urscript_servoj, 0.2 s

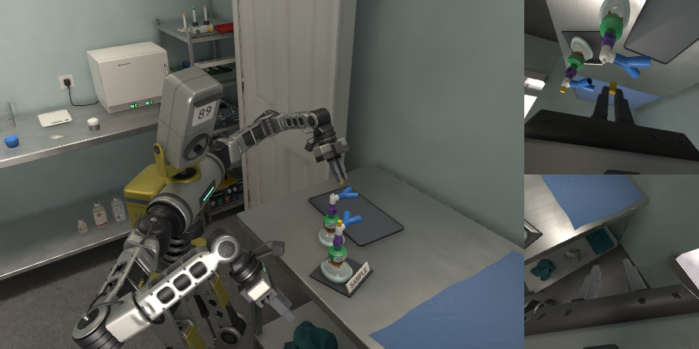R joints 75 83 -48 127 -100 82 12, 431 -328 258, 64 5 -77, 41 -87 28, 40. L joints 94 71 -70 110 98 -76 2, 472 264 257, 45 -36 -81, 62 78 0, 12. Torso joints 449. Base. Camera 581 -961 981, -26 82 -51, 96 28 -3
servoj([1.3078, 1.4494, -0.8327, 2.2133, -1.7402, 1.4282, 0.2178]) # right
rq_move(161) # right
servoj([1.6395, 1.2413, -1.2253, 1.9154, 1.7168, -1.3301, 0.0348]) # left
rq_move(228) # left
set_torso([0.449])
set_base([0.000, 0.000, 0.0000])

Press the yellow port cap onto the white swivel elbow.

servoj([1.3078, 1.4483, -0.8331, 2.2136, -1.7414, 1.4288, 0.2187]) # right
servoj([1.6039, 1.2848, -1.2272, 2.0184, 1.7109, -1.2925, 0.0724]) # left
rq_move(255) # left
